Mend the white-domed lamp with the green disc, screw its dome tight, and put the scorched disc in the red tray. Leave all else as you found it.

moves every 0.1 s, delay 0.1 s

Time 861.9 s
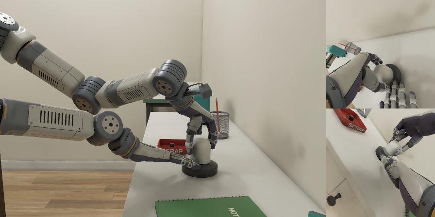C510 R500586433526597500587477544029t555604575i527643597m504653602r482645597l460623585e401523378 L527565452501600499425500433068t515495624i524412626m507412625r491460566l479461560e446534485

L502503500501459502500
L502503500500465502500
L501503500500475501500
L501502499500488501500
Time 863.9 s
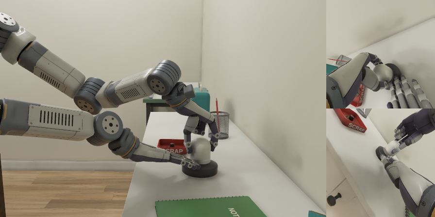C510 R500586433526597500587477544030t555604575i527643597m504654602r482645597l460623585e401523378 L526566452500600500405500469051t516486624i523420625m506420625r491460561l479461554e443537499

L503503502499560500500
L504503502499558501500
L504503502499555501500m500511498r500499499l500499499e508479516
L504503502499553500500e513479503
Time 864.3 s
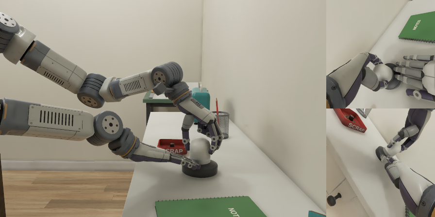C510 R500586433526597499587477544030t555604575i527643597m504653602r482645597l460623585e401523378 L526566452500600501411500547051t515486624i523420625m506420625r491460558l479460552e442533513

L504503502499552500500
L504503501499552500500r499499499l500499499
L505503501499547501500
L505503501499539501500
